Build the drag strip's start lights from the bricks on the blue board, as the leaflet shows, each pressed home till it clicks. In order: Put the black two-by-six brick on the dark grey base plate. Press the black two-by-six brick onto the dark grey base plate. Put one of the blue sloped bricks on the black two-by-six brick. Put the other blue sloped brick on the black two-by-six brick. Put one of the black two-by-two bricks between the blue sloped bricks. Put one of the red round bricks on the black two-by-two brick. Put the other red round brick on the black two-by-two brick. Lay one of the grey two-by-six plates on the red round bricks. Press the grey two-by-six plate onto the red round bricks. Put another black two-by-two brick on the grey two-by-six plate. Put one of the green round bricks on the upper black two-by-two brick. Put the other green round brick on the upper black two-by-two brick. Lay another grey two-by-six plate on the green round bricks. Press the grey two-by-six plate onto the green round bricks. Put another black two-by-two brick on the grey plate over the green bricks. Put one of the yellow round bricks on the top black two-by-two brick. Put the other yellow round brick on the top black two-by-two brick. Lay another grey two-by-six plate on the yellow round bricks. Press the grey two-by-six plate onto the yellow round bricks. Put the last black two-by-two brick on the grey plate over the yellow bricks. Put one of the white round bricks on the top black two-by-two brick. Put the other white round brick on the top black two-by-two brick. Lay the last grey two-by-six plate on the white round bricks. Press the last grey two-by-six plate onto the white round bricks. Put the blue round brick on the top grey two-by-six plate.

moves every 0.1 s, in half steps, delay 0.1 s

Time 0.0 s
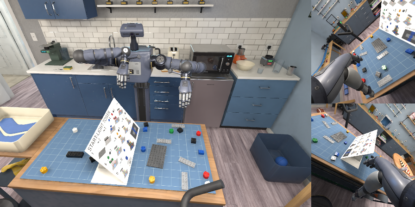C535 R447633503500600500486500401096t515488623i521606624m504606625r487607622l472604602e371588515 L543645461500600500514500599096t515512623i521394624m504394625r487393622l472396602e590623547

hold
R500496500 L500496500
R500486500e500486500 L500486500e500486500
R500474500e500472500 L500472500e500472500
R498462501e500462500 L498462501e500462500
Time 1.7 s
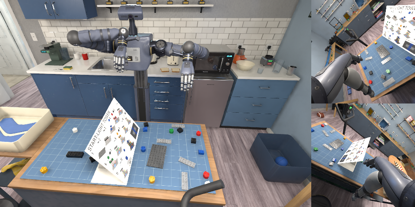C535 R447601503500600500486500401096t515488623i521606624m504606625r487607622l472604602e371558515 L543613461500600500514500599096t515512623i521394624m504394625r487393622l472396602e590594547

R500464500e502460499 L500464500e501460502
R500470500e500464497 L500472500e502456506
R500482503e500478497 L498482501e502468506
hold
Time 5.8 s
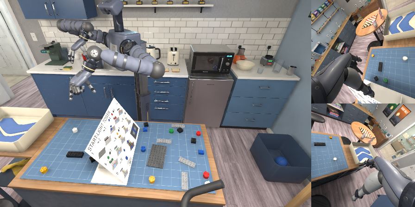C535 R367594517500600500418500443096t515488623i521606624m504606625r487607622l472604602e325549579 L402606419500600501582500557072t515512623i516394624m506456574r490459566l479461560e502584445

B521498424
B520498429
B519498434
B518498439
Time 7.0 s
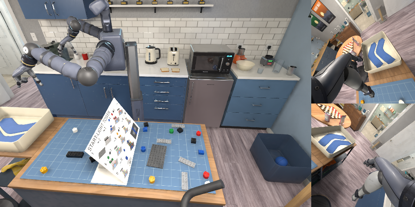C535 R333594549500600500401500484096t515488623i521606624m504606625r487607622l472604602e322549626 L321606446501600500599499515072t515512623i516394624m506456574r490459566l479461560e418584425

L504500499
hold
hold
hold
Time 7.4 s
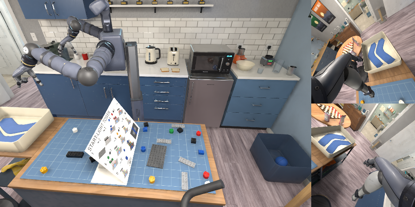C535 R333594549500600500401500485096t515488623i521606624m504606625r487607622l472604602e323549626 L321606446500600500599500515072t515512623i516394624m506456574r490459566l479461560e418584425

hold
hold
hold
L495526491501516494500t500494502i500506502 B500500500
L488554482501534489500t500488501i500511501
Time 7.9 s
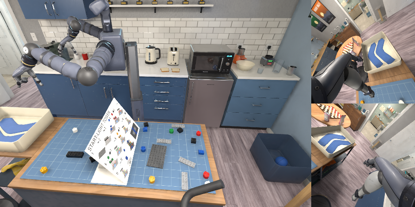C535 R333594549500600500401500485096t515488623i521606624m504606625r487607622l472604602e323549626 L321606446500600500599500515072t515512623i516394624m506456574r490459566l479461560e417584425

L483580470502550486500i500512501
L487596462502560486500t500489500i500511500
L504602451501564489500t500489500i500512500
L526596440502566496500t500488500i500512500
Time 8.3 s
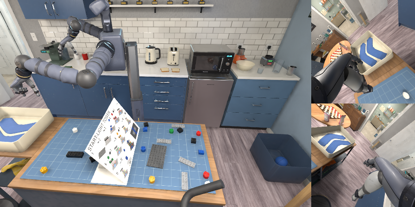C535 R333594549500600500401500485096t515488623i521606624m504606625r487607622l472604602e323549626 L319622440510599500598490481052t515500624i516408625m506456574r490459566l479461560e414588425

L547586434503562503500t500488500i500511500
L560578431503558507500t500491500i500508500l500500499
L567574433506556508500t500499500i500502500l501500500
L570574433508554507500t500500499i500503500
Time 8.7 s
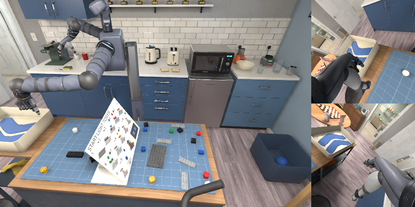C535 R333594549500600500401500485096t515488623i521606624m504606625r487607622l472604602e323549626 L327641426509600498579491440032t515486625i516422626m506456574r490459566l479461559e417590426

L572576439508552507500t501486498i501515497m500500498r500500498l500500499
L576576444505550506500t500498500i499500500m500501500r500501500l499500500
L579576452504548505500i499495500m500500501
L583576459503546503500r500500501l500500501
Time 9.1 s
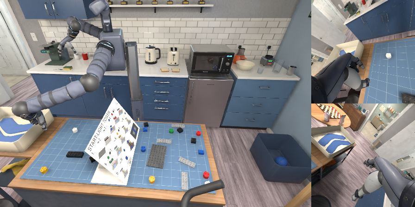C535 R333594549500600500401500485096t515488623i521606624m504606625r487607622l472604602e323549626 L343658413504600501551499414019t516478624i516431624m506456573r490460565l479461559e417594426

L586576467500544503500
L587576471498544501500
L587576474498542501500
L582574477497540503500
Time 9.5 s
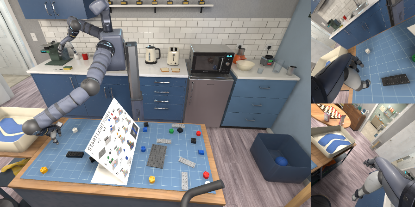C535 R333594549500600500401500485096t515488623i521606624m504606625r487607622l472604602e323549626 L361674404501600501520501402030t515484624i515422625m506456574r490460566l478461560e416601428

L567560482497532503500
L547542488498522501500
L525522493500512500500
hold
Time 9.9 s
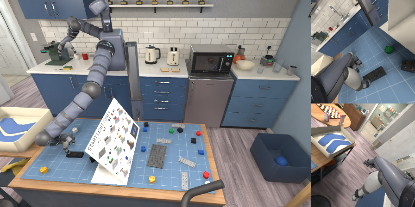C535 R333594549500600500401500485096t515488623i521606624m504606625r487607622l472604602e323549626 L376688400500600500497500400030t515484624i515422625m506456574r490460566l478461560e415606429

hold
hold
hold
hold
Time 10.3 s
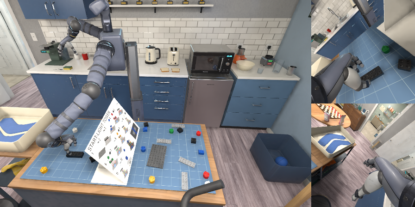C535 R333594549500600500401500485096t515488623i521606624m504606625r487607622l472604602e323549626 L377688400500600500495500400030t515484624i515422625m506456574r490460566l478461560e414607430

hold
L500522497
L501542494t500497500i500504500
L499548498t500491499i501507499m500500499l500500499
L499540498t500496500i500502500m500501500l501500500
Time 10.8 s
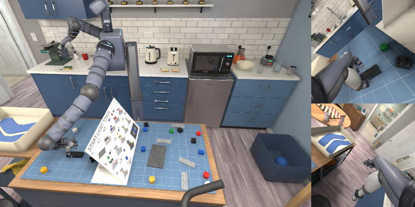C535 R333594549500600500401500485096t515488623i521606624m504606625r487607622l472604602e323549626 L377694399500600501495501400027t515482624i515424625m506456574r490460566l478461560e411611431

L500524500t500496500i500504500
L500506500497500500500t500498501
Lt500497500i500504500
Lt500496500i500504500m500499500
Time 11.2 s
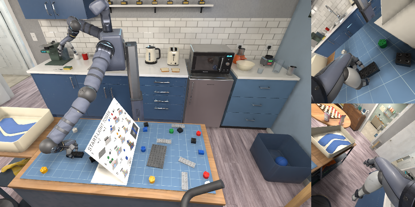C535 R333594549500600500401500485096t515488623i521606624m504606625r487607622l472604602e323549626 L377698399500600500495500400019t515477625i515428625m506457574r490460566l479461560e406615433

Lt500495500
Li500504500
Lt501492498i501507499
Lt502478492i503522493m500500497r500500497l500500498
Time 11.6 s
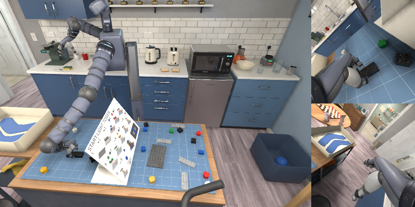C535 R333594549500600500401500485096t515488623i521606624m504606625r487607622l472604602e323549626 L377698399500600500495500400016t515474625i515430625m506456574r490460566l479461560e407615433

Lt503466485i505534485
Lt504464484i506536483m500500497l500500497
L500500500i505537483m500500497r500500497
Lm500500497l501500498
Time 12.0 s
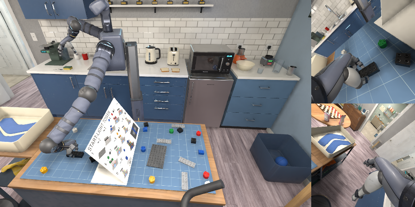C535 R333594549500600500401500485096t515488623i521606624m504606625r487607622l472604602e323549626 L377698399500600500495500400012t515471624i516432625m506456571r491460563l479461557e407615433

Lm500500497r499500497l501499498
Lm500500497r499500497l500499498
L501498502
L501486502m500500497r500499497l500500498
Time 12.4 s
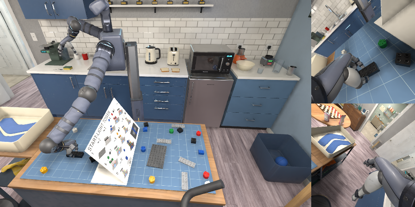C535 R333594549500600500401500485096t515488623i521606624m504606625r487607622l472604602e323549626 L377698399500600500495500400012t515471624i517432625m506456567r490460560l479460554e406615433

L500472500
L502462499m500500497l500499498
L500460500e523466484
L500464500m500499498r500499499l500499499
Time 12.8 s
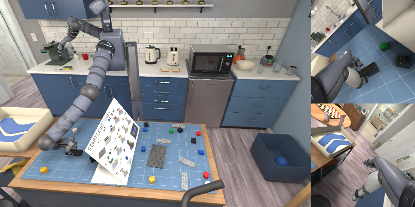C535 R333594549500600500401500485096t515488623i521606624m504606625r487607622l472604602e323549626 L377692399500600499495499400012t515471624i517432625m506456564r490459557l478459552e411611431

L500470500
L501482502
Lr499499499l500500499
hold
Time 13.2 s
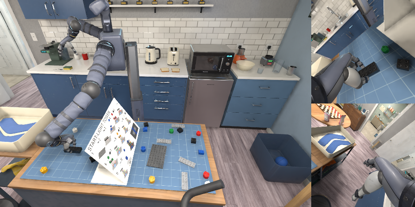C535 R333594549500600500401500485096t515488623i521606624m504606625r487607622l472604602e323549626 L377687399500600499495499400013t515471624i517432625m506455562r490458557l478459552e415605429

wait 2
L497498503500498500500
L493496503500496500500
L489492506500492500500
L485488507500490500500e508502501
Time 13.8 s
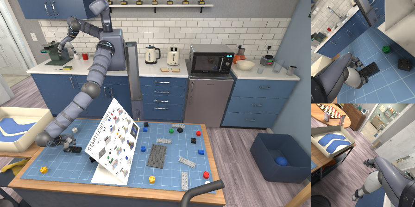C535 R333594549500600500401500485096t515488623i521606624m504606625r487607622l472604602e323549626 L376687399500600500496500400013t515471624i517432625m506455562r489458556l478459551e415605429

L482484507500488500500e513502503
L479482509500484500500e513502500
L476476509500482500500t506465484r500499500e516496500
L475470507500480500500e516498500
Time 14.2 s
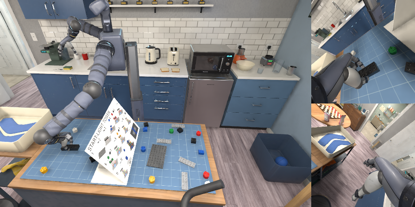C535 R333594549500600500401500485096t515488623i521606624m504606625r487607622l472604602e323549626 L372684401500600500506500400013t515471624i517432625m506455562r489458556l478459551e417605429

L472464507500478500500e517500502
L472462507500476500500e518500501
L475456504500474500500e520498499
L476450502501474502500e520500502
